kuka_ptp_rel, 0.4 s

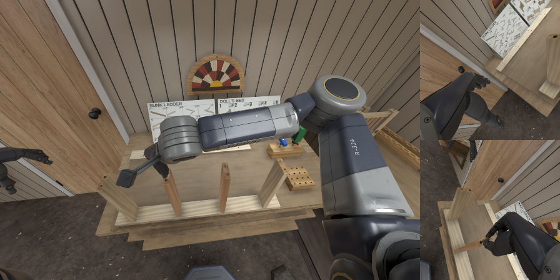R joints 6 104 -89 105 72 -68 63, 380 121 1196, 0 0 -100, 74 68 0, 0, tips 16 37 124, 16 56 126, 6 45 64, -10 42 57, -22 41 52. L joints 84 65 -43 75 74 -95 -41, 419 549 1168, 0 0 -100, -95 30 0, 94, tips 15 8 124, 21 -102 126, 4 -101 125, -12 -102 121, -28 -100 105. Torso joints 727. Base. Head -4 45. Camera 115 -3 1591, 70 -5 -71, -7 -100 0

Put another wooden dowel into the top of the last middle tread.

R: PTP_REL {A1 0.31, A2 0.02, A3 0.14, A4 0.24, A5 0.07, A6 -0.02, A7 -0.08}
L: GRIP(94.4)
